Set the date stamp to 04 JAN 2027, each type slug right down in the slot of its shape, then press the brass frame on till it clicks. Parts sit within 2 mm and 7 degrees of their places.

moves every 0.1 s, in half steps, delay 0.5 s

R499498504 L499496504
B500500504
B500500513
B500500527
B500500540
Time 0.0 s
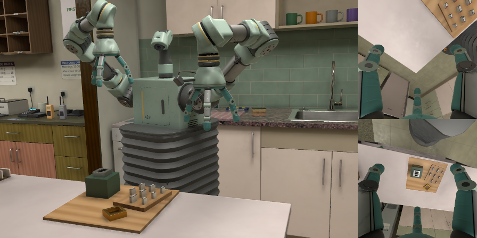C510 R436518577500600500576500436142t500418647i571541647m429541647e398478633 L520543502500600500423500564142t500582647i571459647m429459647e567486555

L504498503 B500500552
B500500562
B500500570
B500500575
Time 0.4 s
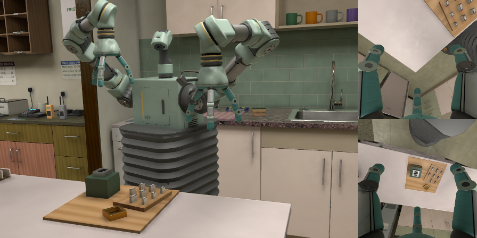C510 R440518575500600500580500440142t500418647i571541647m429541647e399478630 L527543504500600500420500560142t500582647i571459647m429459647e570486558

B500500578
B500500579
B500500577
B500500572
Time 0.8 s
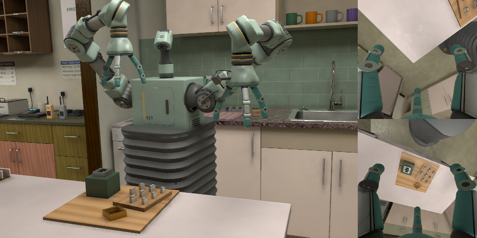C510 R454518568500600500588500453142t500418647i571541647m429541647e405478615 L551544512500600500412500547142t500582647i571459647m429459647e586486574

B500500565
B500500555
B500500544
B500500531
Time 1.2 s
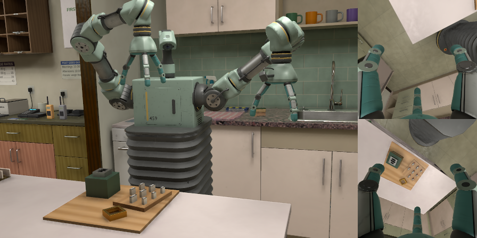C510 R475518563500600500597500474142t500418647i571541647m429541647e416478597 L582543530500600500403500526142t500582647i571459647m429459647e603486598

B500500518
hold
hold
hold
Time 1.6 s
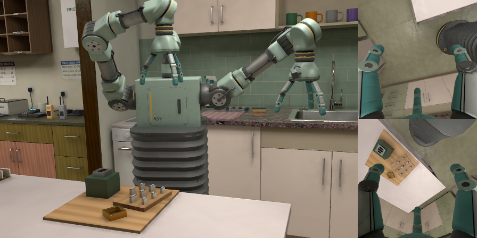C510 R492518562500600500600500491142t500418647i571541647m429541647e427478586 L603543548500600500400500508142t500582647i571459647m429459647e611486617

hold
hold
R494506501500496500500t500503500i497498500m503499500
R488516500498488500500t500512500i490494500m510494500
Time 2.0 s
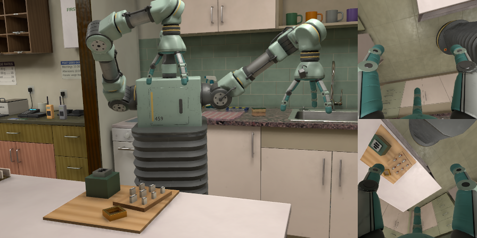C510 R494518562500600500600500493142t500418647i571541647m429541647e430478584 L605543551500600500400500506142t500582647i571459647m429459647e612486621

R478530496498478498500i490494500m510494500
R473540493498466498500t500510499i491495499m509495499
R469550491496452497500t500506499i491495499m509495499
R469552493496438497500t500505500i490495500m510494500
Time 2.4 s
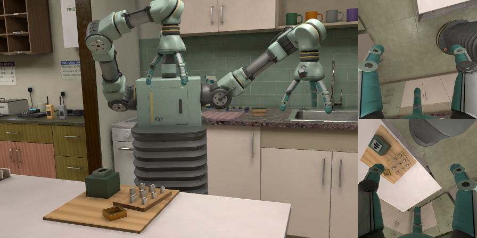C510 R494519562500600500600500495142t500420647i568539647m431540647e430478584 L606543551500600500400500506142t500582647i571459647m429459647e612486621

R470554495495424495500t500505500i489494500m510494500
R470554497495412493500t500507500i489494500m511494500
R470554499495404491500t500508500i490494500m510494500
R470554499497400491500t500509500i490494500m510494500
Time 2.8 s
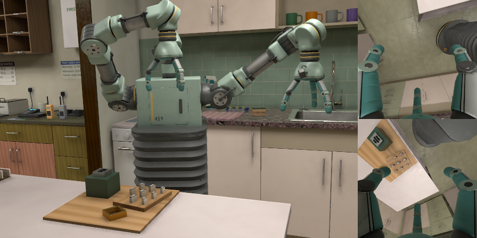C510 R490525560501600499599499513116t500433646i557533647m443533647e423483581 L605543551500600500400500506142t500582647i571459647m429459647e612486621

R467554501499396492500t500509500i490494500m510494500
R468556499499396492500t500509500i490494500m510494500
R468556499501396492500t500508500i490494500m510494500
R468556499501396492500t500512500i490494500m510494500
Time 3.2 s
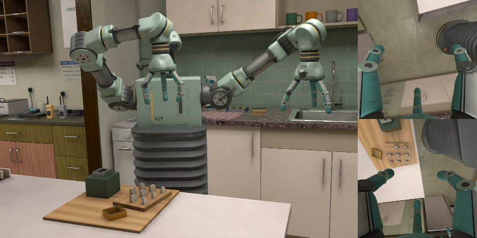C510 R484537559507600498574496567088t500442646i543525647m457525647e414490577 L605543551500600500400500506142t500582647i571459647m429459647e612486621

R468556499503396492500t500512500i496497500m504497500
R468558499505396493500t500512500i496497500m504498500
R468558497507396493500t500512500i497498500m503498500
R468560495507394495500t500505498i491495497m510495497
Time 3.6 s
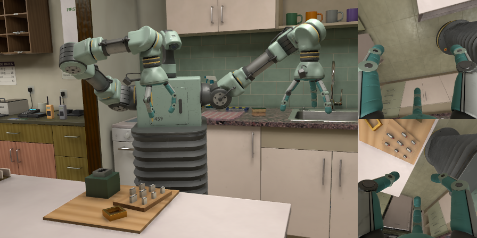C510 R480546558511599503526494596066t500452646i532519647m468519647e406499575 L605543551500600500400500507142t500582647i571459647m429459647e612486621

R470560495507394495500t500502500i499500500m502499500
R471558493509394497500t500505499i494497498m506497498
R473558493508396499500t500514496i486492494m513492494
R475560494508396501500t500499500i500500501m499500500
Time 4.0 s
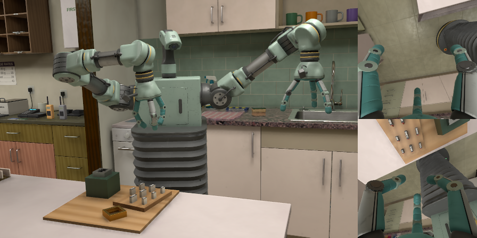C510 R474557558510599514462491592046t500467647i526515647m474515647e402506573 L605543551500600500400500506142t500582647i571459647m429459647e612486621

R477560494508398501500t500496502i507504503m493504503
R479562492508400503500
R481562493506410503500
R485562493506420503500
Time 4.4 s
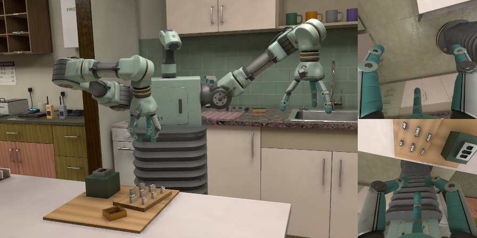C510 R469568557500597523413488549027t500476645i518510644m482510644e404509570 L605543551500600500400500506142t500582647i571459647m429459647e612486621

R487562496504434503500
R490562498504446503500
R492558499502462502500
R494550499500476502500
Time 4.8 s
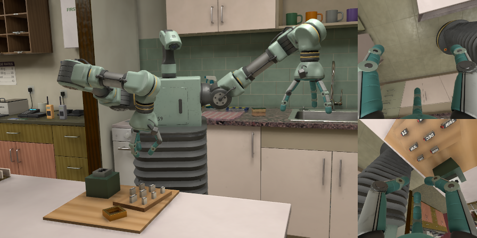C510 R465580555484596522402486489039t500471647i524514647m476514647e410511568 L605543551500600500400500506142t500582647i571459647m429459647e612486621

R496538501500488500500
R498526502
R497512504
hold
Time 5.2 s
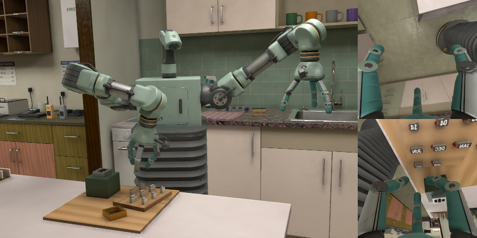C510 R463591554475595517412485454040t500471647i524514647m476514647e414515566 L605543551500600500400500506142t500582647i571459647m429459647e612486621

hold
R498498502
hold
hold
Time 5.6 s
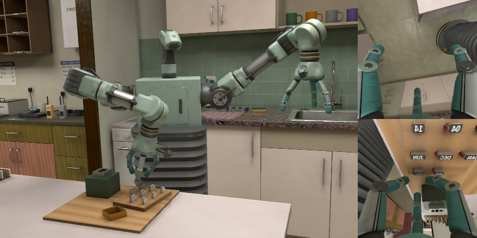C510 R462598553473595516415485449040t500471647i524514647m476514647e414518564 L605543551500600500400500506142t500582647i571459647m429459647e612486621

hold
R497496504
hold
hold
R497496504
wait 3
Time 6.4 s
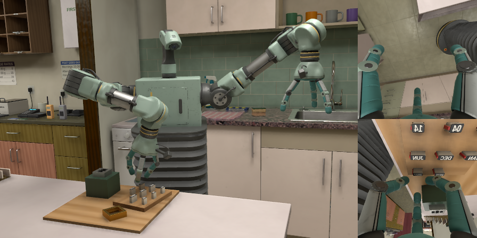C510 R462597554474595516415485450040t500471647i524514647m476514647e414518565 L605543551500600500400500506142t500582647i571459647m429459647e612486621

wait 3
R500502502
R500508500
R500518500
R500524500498500500500
R500524502
R500522502
R498516502
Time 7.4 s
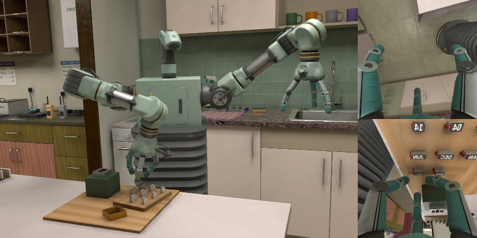C510 R462598554474595516415485450040t500471647i524514647m476514647e414519564 L605543551500600500400500506142t500582647i571459647m429459647e612486621

R498512502t500504500i496498500m504498500
Rt500510500i495497500m505497500
Rt500505500
R500500502t500505500i495497500m505497500
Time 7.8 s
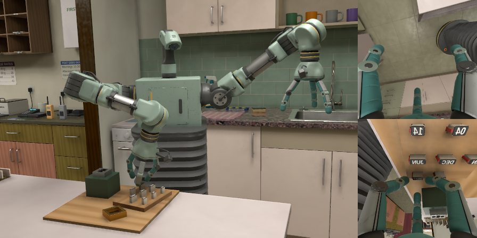C510 R462602553474595516415485450040t500471647i524514647m476514647e415522564 L605543551500600500400500506142t500582647i571459647m429459647e612486621

Rt500501499i499499499m501499499
Rt500505498i495497498m504498498
Rt500507497i493495496m506497497
R500498502t500506498i494495497
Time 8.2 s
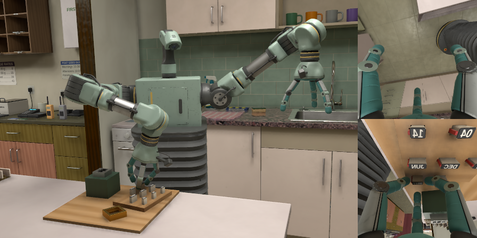C510 R462604553474595516415485450031t500478647i521512647m479512647e415523563 L605543551500600500400500506142t500582647i571459647m429459647e612486621

hold
hold
hold
R497490504i495494497
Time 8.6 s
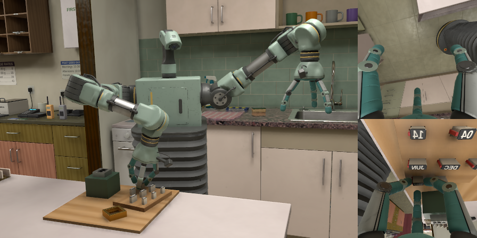C510 R463605553474595516415485450026t500479646i519512647m483510645e415523563 L605543551500600500400500506142t500582647i571459647m429459647e612486621

R497482504
R493472503
R491464503
R485458504500504500500i496493498
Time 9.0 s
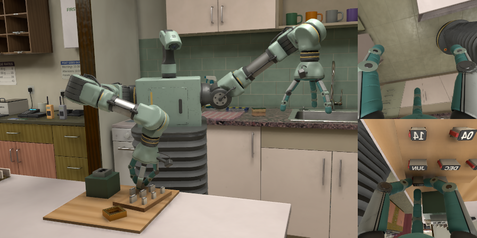C510 R463605553474595516415485450022t500480646i518512646m487508644e415523563 L605543551500600500400500506142t500582647i571459647m429459647e612486621

R483458503500508500500
R477460504500516500500
R475462506500526500500
R473464506500538500500
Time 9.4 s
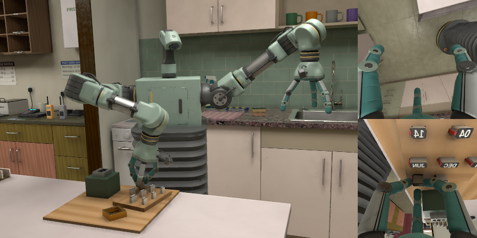C510 R462601553474595516415485450021t500480646i518512646m487507644e414520564 L605543551500600500400500506142t500582647i571459647m429459647e612486621

R470466507502548502500
R468470507502554500500
R468472507500558500500
R466472509500558500500
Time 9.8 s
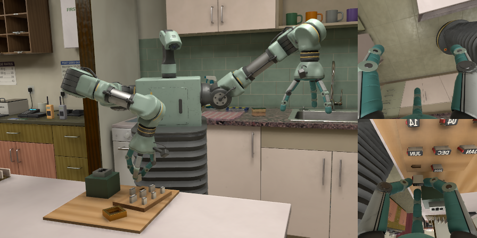C510 R459595554475595517412485455022t500480646i518512646m487507644e410516566 L605543551500600500400500506142t500582647i571459647m429459647e612486621

R464474508500558500500
R462476508502558500500
R462478508500560500500
R462480508500560500500
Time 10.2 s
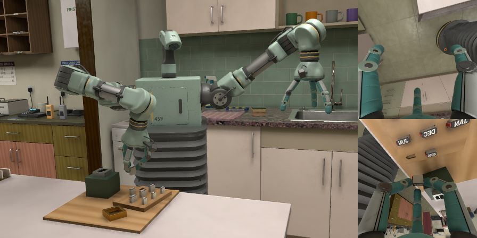C510 R454589555481595525403485483022t500480646i518512646m487507644e402515569 L605543551500600500400500507142t500582647i571459647m429459647e612486621

R462482508500558500500e445518527
R460484508502558500500
R458486507502556500500i496492497
R458490507500550500500
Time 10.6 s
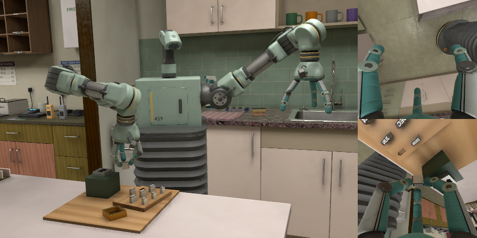C510 R449585556491595530403484520022t500480646i518512646m487507644e392516573 L605543551500600500400500506142t500582647i571459647m429459647e612486621

R458494507500542500500
R460502508500530500500
R463510506500520500500
R473514506
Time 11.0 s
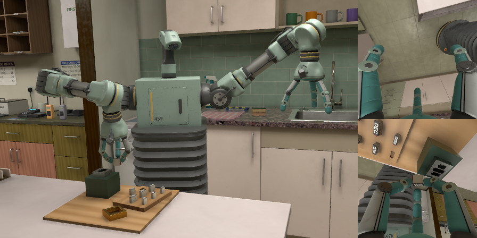C510 R442582557502595532417484554022t500480646i518512646m487507644e382519579 L605543551500600500400500507142t500582647i571459647m429459647e612486621

R483514503
R493510503
R498504502
hold
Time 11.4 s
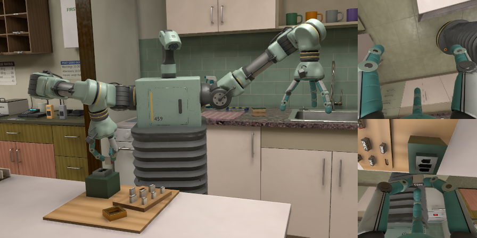C510 R435581558510595530433484573022t500480646i519511646m487507644e374521585 L605543551500600500400500507142t500582647i571459647m429459647e612486621

hold
hold
hold
hold
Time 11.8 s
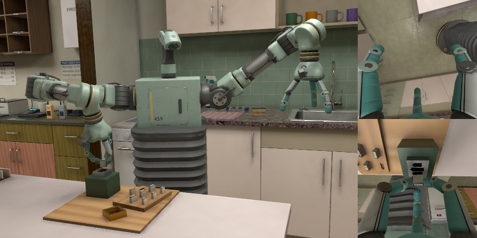C510 R432584558511595530435484574022t500480646i519511646m487507644e372523586 L605543551500600500400500506142t500582647i571459647m429459647e612486621

R500500502502502502500
R502502502503504507500
R502504502503504509500
R502506502
R500506502
R499506504
R497506504
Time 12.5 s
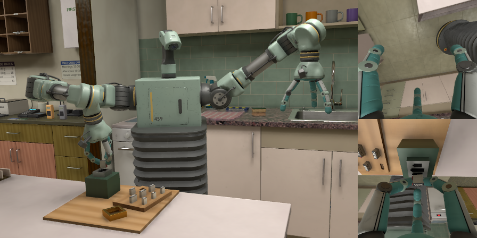C510 R433584558510595531436482575022t500480646i519511646m487507644e373522585 L605543551500600500400500507142t500582647i571459647m429459647e612486621

R497508504
R498508502
R500506502
R500504502
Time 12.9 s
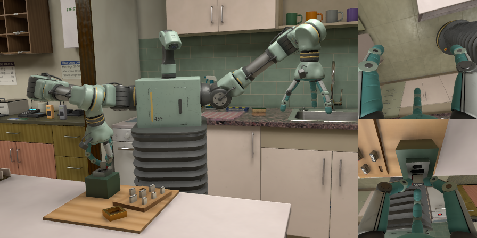C510 R433585558508595531437480575022t500480646i519511646m487507644e374523584 L605543551500600500400500506142t500582647i571459647m429459647e612486621

R500504502
R497504504
hold
hold
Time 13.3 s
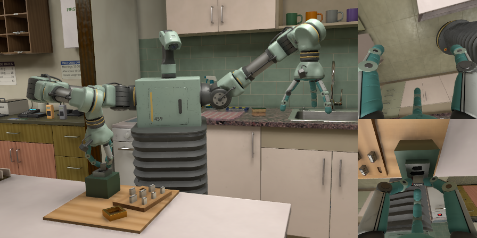C510 R433587558508595531437480575022t500480646i519511646m487507644e374524584 L605543551500600500400500507142t500582647i571459647m429459647e612486621

hold
Rt500503499i498497499
R498498502t500499500i499500500
Rt500498500i501501500m499501500
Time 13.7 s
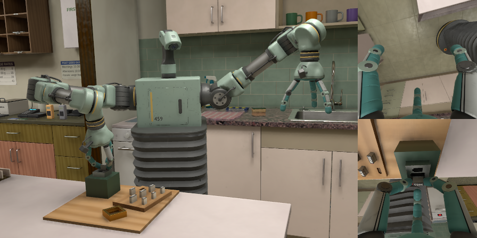C510 R433588558508595531437480575022t500480646i519511646m487507644e374524584 L605543551500600500400500506142t500582647i571459647m429459647e612486621

Rt500497500i502501500m497502500
Rt500496500i503501499m496502500
R500496502t500499500i500499499m499500500
R502490502t500492500i505502500m493504501
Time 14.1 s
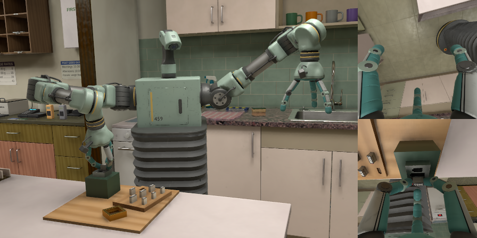C510 R433588558508595531437481575023t500479646i520512647m487507644e374524584 L605543551500600500400500506142t500582647i571459647m429459647e612486621

R504482499m491505502
R512476490
R520474479500498500500t500499501m495503502
R527478472500490500500m497502501
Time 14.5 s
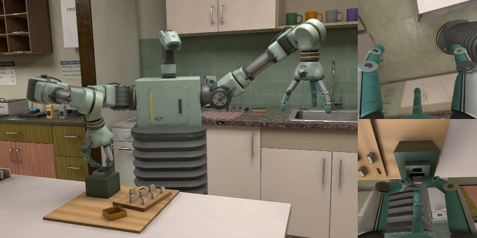C510 R433588558508595531437480575028t500477646i522513646m485509644e374524584 L605543551500600500400500506142t500582647i571459647m429459647e612486621

R530486466500480498500
R530496464500466498500
R530502464500456498500
R530504466500446498500
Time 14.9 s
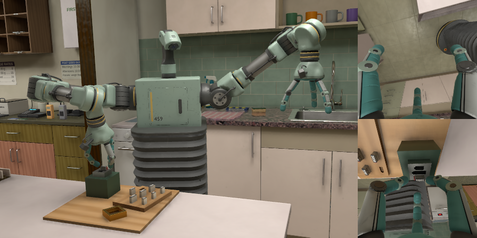C510 R435585556508595531437480575042t500470646i526515647m476514646e376522583 L605543551500600500400500506142t500582647i571459647m429459647e612486621

R530506466500440498500
R528510468500438498500
R526512466500438498500
R526512466500438498500
